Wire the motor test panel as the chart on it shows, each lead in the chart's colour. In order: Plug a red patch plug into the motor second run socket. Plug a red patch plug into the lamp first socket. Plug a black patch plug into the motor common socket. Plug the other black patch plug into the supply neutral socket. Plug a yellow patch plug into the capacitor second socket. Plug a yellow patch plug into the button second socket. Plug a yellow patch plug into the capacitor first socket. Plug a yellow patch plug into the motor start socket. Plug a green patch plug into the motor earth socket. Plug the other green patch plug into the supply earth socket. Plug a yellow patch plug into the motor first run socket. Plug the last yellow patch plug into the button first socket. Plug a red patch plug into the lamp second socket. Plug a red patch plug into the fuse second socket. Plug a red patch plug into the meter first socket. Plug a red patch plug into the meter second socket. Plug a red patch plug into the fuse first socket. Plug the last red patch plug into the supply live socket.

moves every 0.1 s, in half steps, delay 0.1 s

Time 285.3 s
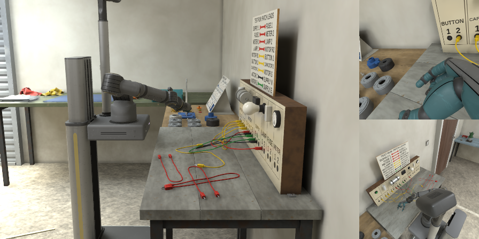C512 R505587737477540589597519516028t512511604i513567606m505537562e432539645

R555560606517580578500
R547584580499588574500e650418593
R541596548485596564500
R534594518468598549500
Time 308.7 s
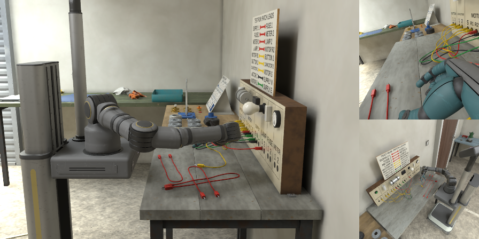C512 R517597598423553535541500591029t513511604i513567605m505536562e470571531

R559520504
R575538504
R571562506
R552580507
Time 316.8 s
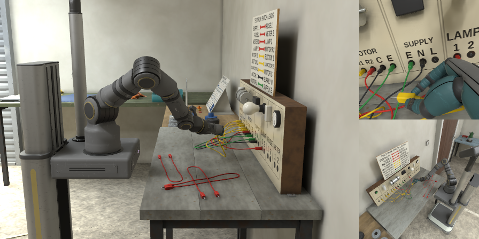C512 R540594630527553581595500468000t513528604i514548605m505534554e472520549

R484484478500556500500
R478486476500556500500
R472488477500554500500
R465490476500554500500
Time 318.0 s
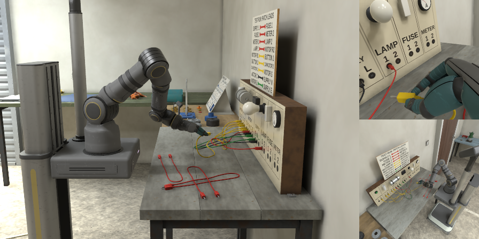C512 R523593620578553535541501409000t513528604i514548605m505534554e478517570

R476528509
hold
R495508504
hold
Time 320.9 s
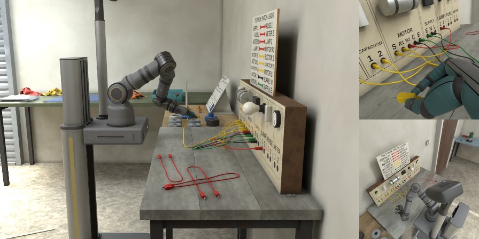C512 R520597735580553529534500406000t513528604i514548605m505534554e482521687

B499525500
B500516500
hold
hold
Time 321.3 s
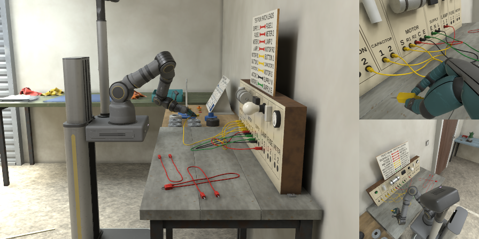C512 R520597744580553529534500406000t513528604i514548605m505534554e482521698

hold
hold
hold
hold
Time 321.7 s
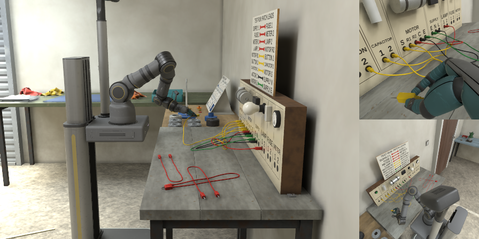C512 R520597744580553529534500406000t513528604i514548605m505534554e482521698

hold
R520494500500502500500
R545490504500504500500
R580484507500514500500
R604482511500524500500
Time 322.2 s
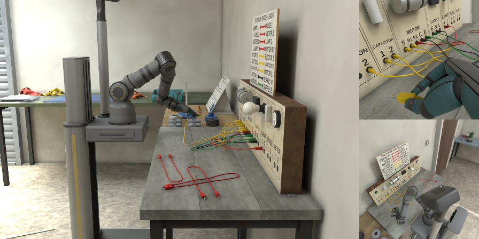C512 R525596744580553527532500405000t513528604i514548605m505534554e482521698

R624482515500536500500
R632484517500542500500e529552544
R635492516502548501500e532568557
R636502515502548501500e533584570
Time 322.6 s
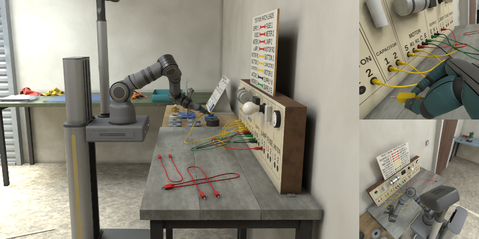C512 R544593746584553511513500401000t513528604i514548605m505534554e486528704

R633522512502546501500
R627538510500542500500
R606548505500532500500
R584550501
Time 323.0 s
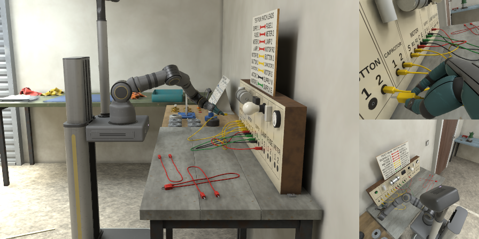C512 R561597748584554494492500400000t513528604i514548605m505534554e489538713

R557542498
R537532498
R521518498
hold
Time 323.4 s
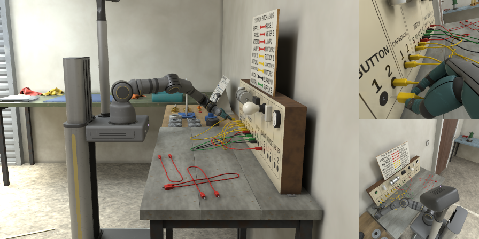C512 R570603748584554489486500401000t513528604i514548605m505534554e489550722

hold
R501500498
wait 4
R500498497
hold
hold
hold
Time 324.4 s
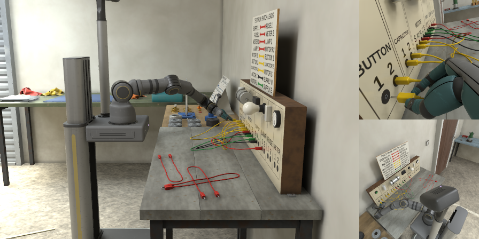C512 R571604748584553489487500401000t513528604i514548605m505534554e489552722

R504498498500502500500
R510498497500502503500
R514498498
R514498498500502503500
R516498499
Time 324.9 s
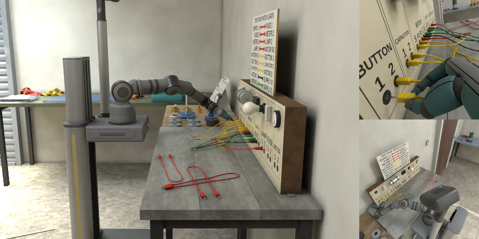C512 R573604747583554488486500401000t513528604i514548605m505534554e488553724

R517498498
R518500499
R520498500
R522498501
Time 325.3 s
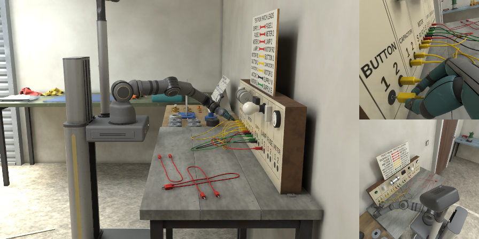C512 R575604748583555488485500401000t513529604i514548605m505534554e488555726

R524500501
R523500502
R524500501
hold
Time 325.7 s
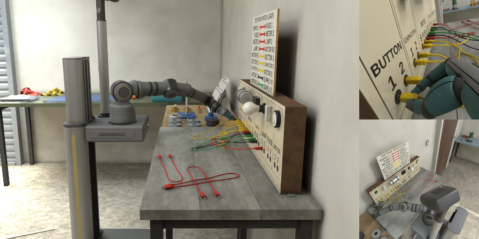C512 R578604748583555487485500401000t512529604i513548605m505534554e486559730

hold
hold
hold
hold
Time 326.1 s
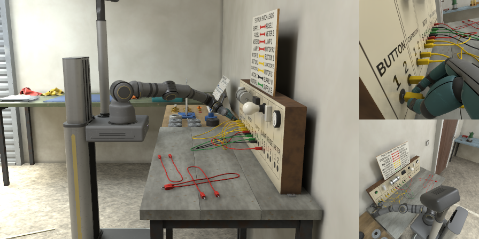C512 R579603748583555487485500401000t511531603i513550605m505534554e485561731

hold
R508500496
R506498495
R509498492
hold
R512498491
R510496493
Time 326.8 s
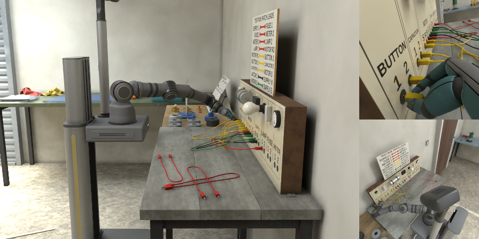C512 R579603748583555488485500401000t510530603i513549605m505534554e486560731

R511496496
hold
R510500497
hold
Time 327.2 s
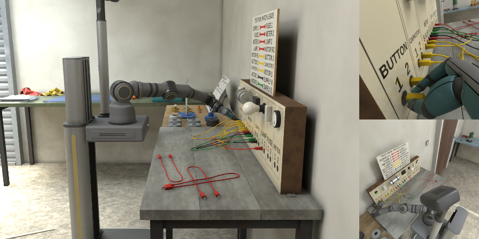C512 R579603748583555488485500401000t510531603i513549605m505534554e485561731

R508502496
hold
hold
R502500497t504508498i502490497
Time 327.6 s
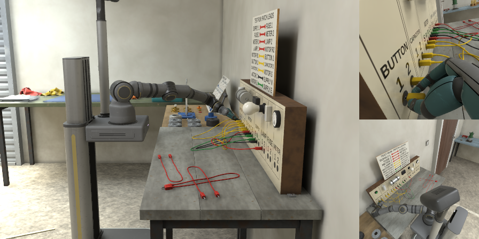C512 R580603748583555487485500401000t510531603i513549605m505534554e485561732

R498498496t501503499i500497499
Rt500499500i500501500
Rt500499500
Rt500498500i500502500
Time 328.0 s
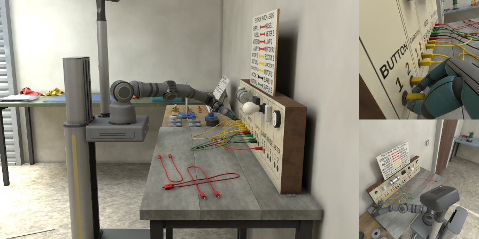C512 R579603748583555488485500401001t510529603i513551605m505534554e486560730

R497500498t500498500
R488502499500496497500t501498500i500503500
R477506498500494497500i500502500
R466508495500492497500t501498500m500500502
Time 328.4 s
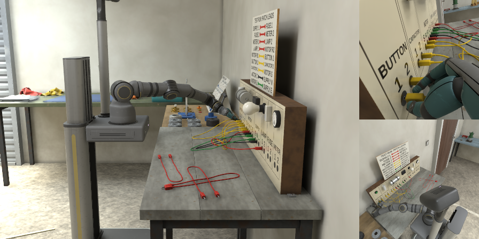C512 R578603748583554489486500401005t510526604i513554605m505534554e487558728

R462508494500492497500t502498501i500501500m501501505
R470506493t502498501
R481504496501496498500m500502505
R492502497t501499500m500502504
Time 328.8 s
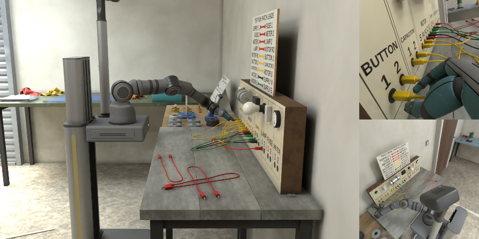C512 R574604748584553491490500401008t512524604i513555605m505535559e489552722

Rm500501503
Ri499500500
Rm500501501
Rt500502500i500498500m500501501
R501494498t500504500i500495500
R503492500t500504500
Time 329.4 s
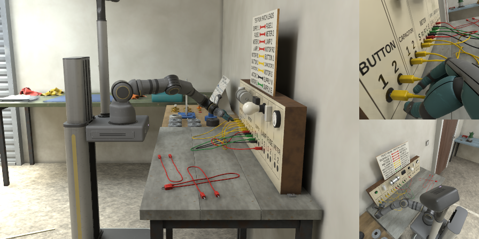C512 R573604748585553492490500400007t512525604i513553605m505537562e489552722

Rt500504500i500495500
Rt500504500i501495500
Rt500504500i501494500
Rt500504500i501494500
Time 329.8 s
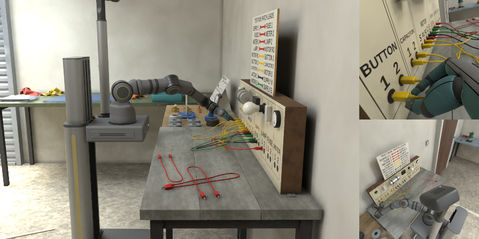C512 R574604748585553492490500400000t512530604i513548606m505537562e489552722

Rt501503499i501495498
Rt501506498i501493497m500500499
R501498498t501508497i501491496m500500498
Rt501510497i502489496m500500497
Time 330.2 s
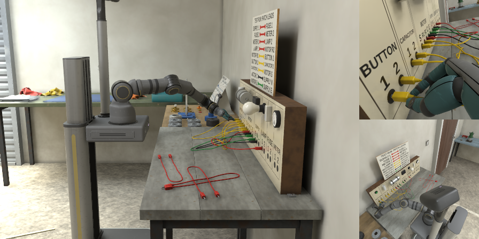C512 R574604748585553492490500400000t512531604i514546605m505537560e489551722

Rt501511497i502488496
R503500500t501511497i502487496m500500497
R506500499t501511496
R512502501t502513496i503486495m500500497
R515504504t502515495i503484493
